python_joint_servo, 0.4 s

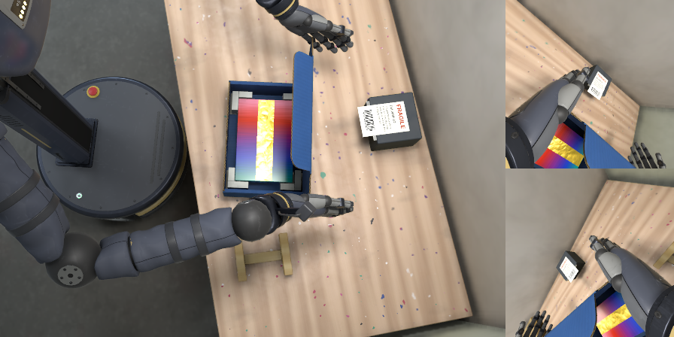R joints 36 42 -38 80 67 -43 92, 674 -226 242, 34 88 -33, 63 -47 -61, 30, tips 56 104 74, 27 144 97, 5 153 102, -17 145 97, -40 123 85. L joints 50 26 -66 84 33 -43 141, 669 10 241, 37 -87 -34, -62 -50 61, 29, tips 55 -104 74, 26 -143 97, 4 -153 102, -18 -145 98, -40 -123 85. Torso joints 859. Base. Camera 535 -454 1266, -1 21 -98, 100 6 1
right.servo_j([0.632, 0.727, -0.657, 1.390, 1.174, -0.748, 1.601])
right.gripper.move(0.030)
right.move_thumb(0.056, 0.104, 0.074)
right.move_index(0.027, 0.144, 0.097)
right.move_middle(0.005, 0.153, 0.102)
right.move_ring(-0.017, 0.145, 0.097)
right.move_little(-0.040, 0.123, 0.085)
left.servo_j([0.881, 0.455, -1.149, 1.460, 0.569, -0.752, 2.455])
left.gripper.move(0.029)
left.move_thumb(0.055, -0.104, 0.074)
left.move_index(0.026, -0.143, 0.097)
left.move_middle(0.004, -0.153, 0.102)
left.move_ring(-0.018, -0.145, 0.098)
left.move_little(-0.040, -0.123, 0.085)
torso.move(0.859)
base.move(0.000, 0.000, 0.000)

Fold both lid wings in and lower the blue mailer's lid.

right.servo_j([0.603, 0.736, -0.646, 1.430, 1.242, -0.750, 1.558])
right.move_index(0.027, 0.144, 0.096)
right.move_middle(0.004, 0.153, 0.102)
right.move_ring(-0.018, 0.145, 0.097)
right.move_little(-0.040, 0.122, 0.086)
left.servo_j([0.859, 0.460, -1.146, 1.494, 0.592, -0.715, 2.445])
left.move_little(-0.040, -0.122, 0.086)
